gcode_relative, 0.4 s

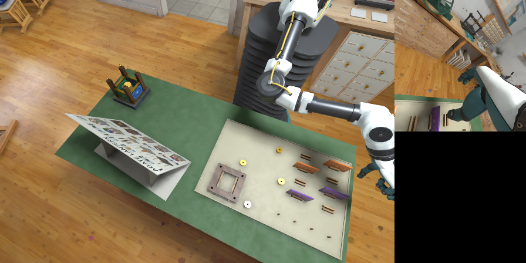R 503 -553 183, 13 -16 -98, 96 -22 16, 72, tips 15 3 125, 24 89 126, 6 91 125, -10 40 66, -21 39 59. Base. Camera 149 -987 823, -31 36 -88, 80 59 -4

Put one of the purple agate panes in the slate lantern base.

G91 G1 X-7.3 Y-5.5 Z-5.9 A1.6 B1.1 C-11.3 S37.1
M100 (thumb) 0.0 11.5 0.1
M100 (index) 0.0 -14.6 -0.2
M100 (middle) 0.0 -13.9 0.3
